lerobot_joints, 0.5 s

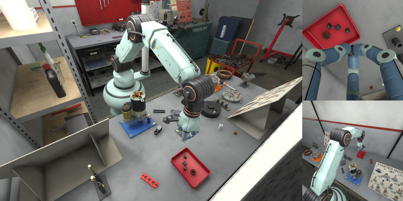R joints 0 37 73 0 65 -121, 595 3 164, -1 0 -100, -51 86 1, 6, tips 0 -11 147, 8 4 146, -10 7 147. Torso joints 308. Base. Camera 802 -302 658, -64 41 -65, 55 84 -1
{"j1.pos": -0.2, "j2.pos": 37.1, "j3.pos": 72.6, "j4.pos": 0.1, "j5.pos": 65.4, "j6.pos": -120.7, "grip.pos": 4, "thumb_x.pos": 0.0, "thumb_y.pos": -11.4, "thumb_z.pos": 146.8, "index_x.pos": 7.8, "index_y.pos": 4.4, "index_z.pos": 146.1, "middle_x.pos": -10.2, "middle_y.pos": 7.0, "middle_z.pos": 147.3, "t1.pos": 308.0, "forward.pos": 0.0, "left.pos": 0.0, "turn_left.pos": 0.0}

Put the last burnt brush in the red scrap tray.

{"j1.pos": -1.2, "j2.pos": 53.8, "j3.pos": 56.4, "j4.pos": 0.1, "j5.pos": 64.3, "j6.pos": -119.7, "grip.pos": 0, "thumb_x.pos": 0.0, "thumb_y.pos": -2.9, "thumb_z.pos": 142.3, "index_x.pos": -0.2, "index_y.pos": 0.0, "index_z.pos": 141.4, "middle_x.pos": 0.1, "middle_y.pos": -1.7, "middle_z.pos": 141.1, "t1.pos": 308.0, "forward.pos": -0.2, "left.pos": 0.1, "turn_left.pos": 0.0}
